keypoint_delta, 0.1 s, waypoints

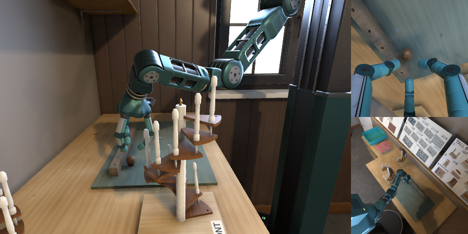R -135 250 560, -13 99 -5, 55 3 -84, 39, tips 0 -28 152, 24 14 152, -24 14 152. Base. Camera 337, 0 28 96, 100 1 0

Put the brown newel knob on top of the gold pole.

R493514510499499507501500497t500500500i500500500m500500500 B500500500
